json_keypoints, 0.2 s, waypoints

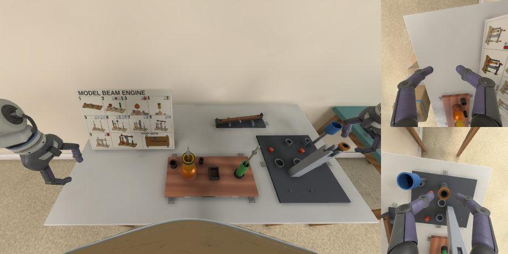R 356 -558 974, 2 -22 -98, -100 -10 0, 42, tips 0 -30 146, 0 29 147. L 268 372 952, 0 0 -100, 100 -8 0, 47, tips 0 32 146, 0 -31 147. Base. Head 0 52. Camera 95 -1 1385, 62 0 -79, 0 -100 0
{"right": {"points": [353.1, -531.5, 1090.9, 386.5, -554.9, 973.8, 324.6, -561.1, 973.9], "thumb": [0.0, -29.8, 146.5], "index": [0.0, 29.1, 146.8]}, "left": {"points": [268.1, 372.2, 1072.3, 301.0, 369.9, 952.2, 234.6, 375.0, 952.4], "thumb": [0.0, 32.0, 146.0], "index": [0.0, -31.2, 146.9]}, "base": [0.0, 0.0, 0.000], "head": [0.000, 0.900]}

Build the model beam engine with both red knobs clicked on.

{"right": {"points": [353.3, -531.7, 1083.0, 386.9, -555.1, 965.9, 324.5, -561.4, 966.0], "thumb": [0.0, -30.2, 146.3], "index": [0.0, 29.7, 146.8]}, "left": {"points": [268.1, 372.3, 1072.3, 301.0, 369.9, 952.2, 234.6, 374.9, 952.4], "thumb": [0.0, 32.3, 145.9], "index": [0.0, -31.8, 146.9]}, "head": [-0.003, 0.900]}
